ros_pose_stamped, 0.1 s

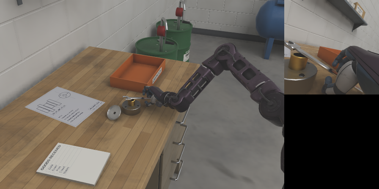R 322 -645 33, 46 -54 -70, -12 -82 56, 15, tips 14 20 91, 14 59 91, 6 36 62, -9 34 56, -18 33 50. Camera 768 326 736, -35 -77 -54, -91 41 0
pose: {position: {x: 0.3218, y: -0.6451, z: 0.0333}, orientation: {x: 0.922, y: 0.016, z: 0.246, w: 0.297}}
gripper: {position: 0.0152}
thumb: {thumb_x: 0.0138, thumb_y: 0.0200, thumb_z: 0.0906}
index: {index_x: 0.0140, index_y: 0.0594, index_z: 0.0911}
middle: {middle_x: 0.0056, middle_y: 0.0362, middle_z: 0.0620}
ring: {ring_x: -0.0087, ring_y: 0.0340, ring_z: 0.0557}
little: {little_x: -0.0181, little_y: 0.0330, little_z: 0.0501}

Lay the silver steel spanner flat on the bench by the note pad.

pose: {position: {x: 0.3196, y: -0.6500, z: 0.0349}, orientation: {x: 0.908, y: 0.009, z: 0.235, w: 0.346}}
gripper: {position: 0.0154}
thumb: {thumb_x: 0.0140, thumb_y: 0.0193, thumb_z: 0.0907}
index: {index_x: 0.0138, index_y: 0.0594, index_z: 0.0910}
middle: {middle_x: 0.0056, middle_y: 0.0365, middle_z: 0.0614}
little: {little_x: -0.0176, little_y: 0.0330, little_z: 0.0499}
